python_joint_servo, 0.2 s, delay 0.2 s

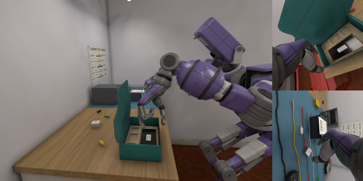R joints -26 97 64 115 53 -57 3, 561 -429 70, 24 -57 -79, 89 45 -5, 31, tips 15 15 124, 15 79 125, 6 44 74, -10 40 66. L joints 122 47 -59 84 54 -99 17, 636 329 133, -17 33 -93, -98 1 19, 36, tips 15 -11 124, 15 -82 125, 6 -44 74, -10 -40 66. Torso joints 222. Base. Camera 711 773 375, -4 -97 -25, -100 4 -2
right.servo_j([-0.446, 1.686, 1.116, 2.010, 0.926, -0.996, 0.053])
right.gripper.move(0.031)
right.move_thumb(0.015, 0.015, 0.124)
right.move_index(0.015, 0.079, 0.125)
right.move_middle(0.006, 0.044, 0.074)
right.move_ring(-0.010, 0.040, 0.066)
left.servo_j([2.125, 0.820, -1.022, 1.469, 0.942, -1.731, 0.291])
left.gripper.move(0.036)
left.move_thumb(0.015, -0.011, 0.124)
left.move_index(0.015, -0.082, 0.125)
left.move_middle(0.006, -0.044, 0.074)
left.move_ring(-0.010, -0.040, 0.066)
torso.move(0.222)
base.move(0.000, 0.000, 0.000)

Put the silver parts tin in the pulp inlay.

right.servo_j([-0.488, 1.675, 1.068, 1.974, 0.882, -0.890, 0.047])
right.move_ring(-0.010, 0.040, 0.065)
left.gripper.move(0.037)
left.move_index(0.015, -0.083, 0.125)
